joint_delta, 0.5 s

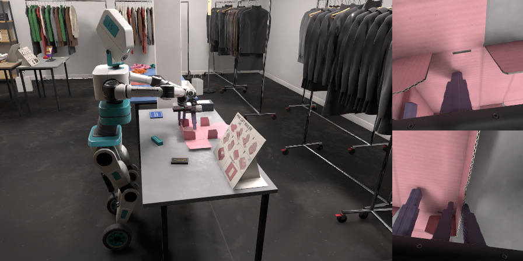R joints 88 6 -105 73 -81 62 -26, 490 64 846, 0 24 -97, -100 0 0, 18. L joints 73 21 -89 51 -72 62 -68, 593 72 799, 1 -48 -88, 100 0 1, 0. Torso joints 364. Base. Camera 193 -1927 1628, 18 90 -38, 98 -20 1

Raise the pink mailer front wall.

R433566491536492373450482 L572543485609470525603540 T499 B500500500
